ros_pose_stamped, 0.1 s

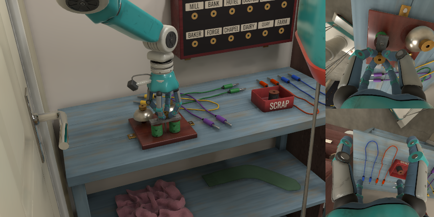R 483 14 981, 0 0 -100, 0 100 0, 126, tips 0 -73 123, 72 0 123, 0 72 123, -72 0 123. L 250 505 879, 0 0 -100, 7 100 0, 17, tips 0 14 122, 15 0 122, 0 -16 122, -15 0 122. Base. Camera -566 302 1324, 86 22 -45, 22 -97 -5
right_pose: {position: {x: 0.4829, y: 0.0140, z: 0.9809}, orientation: {x: 0.000, y: -1.000, z: 0.000, w: 0.000}}
right_gripper: {position: 0.1261}
right_thumb: {thumb_x: 0.0000, thumb_y: -0.0726, thumb_z: 0.1232}
right_index: {index_x: 0.0724, index_y: 0.0000, index_z: 0.1233}
right_middle: {middle_x: 0.0000, middle_y: 0.0724, middle_z: 0.1233}
right_ring: {ring_x: -0.0724, ring_y: 0.0000, ring_z: 0.1233}
left_pose: {position: {x: 0.2500, y: 0.5046, z: 0.8795}, orientation: {x: -0.036, y: -0.999, z: 0.002, w: 0.002}}
left_gripper: {position: 0.0166}
left_thumb: {thumb_x: 0.0000, thumb_y: 0.0144, thumb_z: 0.1221}
left_index: {index_x: 0.0149, index_y: 0.0000, index_z: 0.1222}
left_middle: {middle_x: 0.0000, middle_y: -0.0156, middle_z: 0.1222}
left_ring: {ring_x: -0.0151, ring_y: 0.0000, ring_z: 0.1221}
base: {forward: 0.0000, left: 0.0000, turn_left: 0.000}

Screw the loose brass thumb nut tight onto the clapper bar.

right_pose: {position: {x: 0.4829, y: 0.0143, z: 0.9809}, orientation: {x: 0.000, y: -1.000, z: 0.000, w: 0.000}}
left_pose: {position: {x: 0.2498, y: 0.5053, z: 0.8783}, orientation: {x: -0.273, y: -0.962, z: 0.001, w: 0.003}}
left_gripper: {position: 0.0020}
left_thumb: {thumb_x: 0.0000, thumb_y: -0.0010, thumb_z: 0.1132}
left_index: {index_x: -0.0071, index_y: 0.0000, index_z: 0.1091}
left_middle: {middle_x: 0.0000, middle_y: 0.0064, middle_z: 0.1093}
left_ring: {ring_x: 0.0076, ring_y: 0.0000, ring_z: 0.1084}
base: {forward: -0.0002, left: 0.0000, turn_left: 0.000}
